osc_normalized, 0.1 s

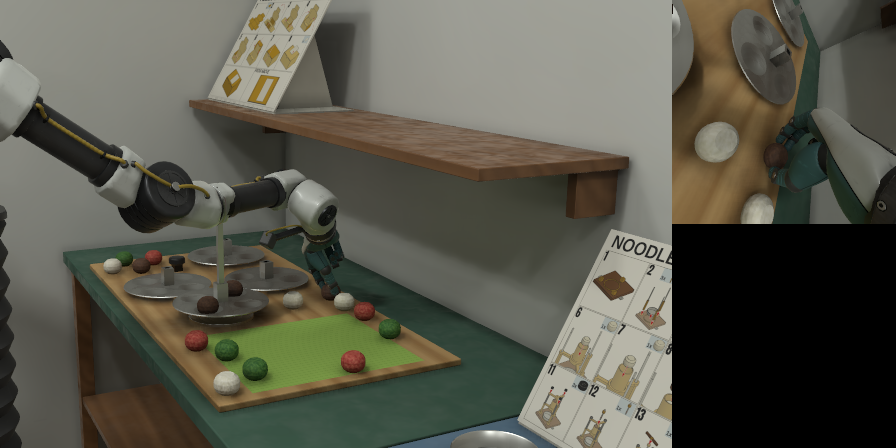R 584 -532 40, 23 -32 -92, 82 58 0, 32, tips 15 22 125, 24 70 125, 6 68 126, -10 40 66, -21 39 60. Base. Camera -1012 -1067 540, 93 30 -22, 31 -95 1

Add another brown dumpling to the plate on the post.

[0.000, 0.000, 0.000, 0.000, 0.000, 0.000, 0.65, -0.002, 0.033, 0.001, 0.001, -0.011, 0.001, 0.000, 0.019, 0.002, 0.000, 0.000, 0.000, 0.000, 0.000, 0.000, 0.000, 0.000, 0.000]
